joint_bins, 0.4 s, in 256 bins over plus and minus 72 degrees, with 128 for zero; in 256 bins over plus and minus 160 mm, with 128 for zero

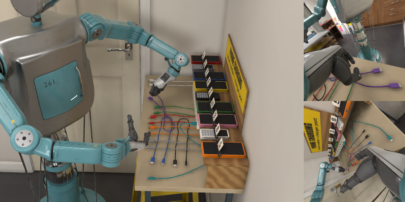R joints 55 8 -64 57 -60 62 -124, 433 125 201, -59 78 21, 35 48 -80, 96, tips 15 -12 123, 21 106 124, 4 106 125. L joints -19 66 8 80 103 -96 -101, 198 499 65, -29 0 -96, 1 100 0, 7, tips 18 -31 107, 18 -63 108, 6 -43 74. Torso joints 414. Base. Camera 1207 -675 1072, -55 62 -56, 75 66 0

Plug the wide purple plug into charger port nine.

128 128 128 128 128 128 128 255 128 128 128 128 128 128 128 128 128 140 130 107 139 111 119 103 20 128 128 128 128 128 128 128 128 128 128 128 128 128
